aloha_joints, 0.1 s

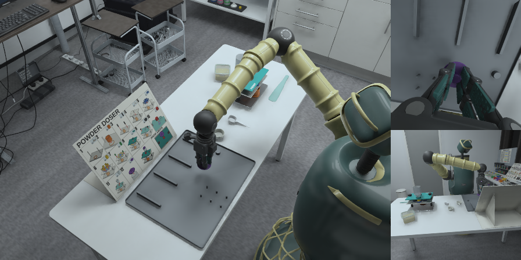R joints 120 19 74 112 -65 -75 90, 580 108 89, 0 1 -100, -7 -100 -1, 15. Torso joints 385. Base. Camera 160 798 1185, 37 -55 -75, -84 -55 -1
[2.090, 0.336, 1.298, 1.955, -1.141, -1.312, 1.570, 0.14, 0.385, 0.000, 0.000, 0.000]

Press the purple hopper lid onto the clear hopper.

[2.103, 0.431, 1.282, 1.983, -1.143, -1.343, 1.505, 0.08, 0.385, 0.000, 0.000, 0.000]
